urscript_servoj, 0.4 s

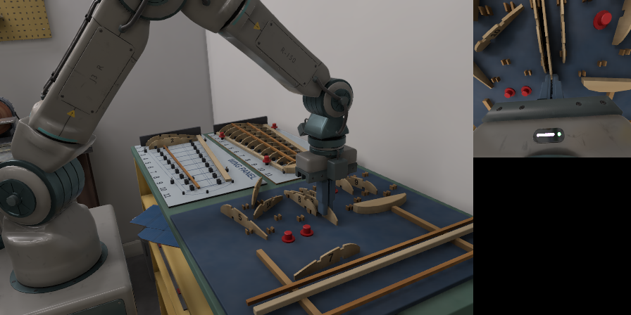R joints 30 34 23 101 -17 49 -89, 561 -113 32, -1 0 -100, 100 0 -1, 2. Torso joints 511. Base. Camera 161 -663 387, 34 88 -34, 92 -39 -7
servoj([0.5263, 0.5865, 0.4100, 1.7624, -0.2984, 0.8605, -1.5509])
rq_move(251)
set_torso([0.511])
set_base([0.000, 0.000, 0.0000])

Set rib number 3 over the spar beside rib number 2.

servoj([0.5281, 0.5426, 0.4196, 1.7642, -0.2782, 0.8907, -1.5396])
rq_move(255)
